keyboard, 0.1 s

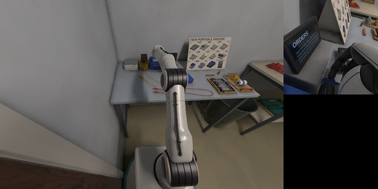R 253 538 869, -2 91 41, 100 0 4, 1, tips 24 51 154, 29 82 157, 9 64 89, -14 61 79, -31 59 72. Base. Camera 562, 0 73 68, 100 0 0

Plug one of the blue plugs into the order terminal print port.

> a1 w1 x1
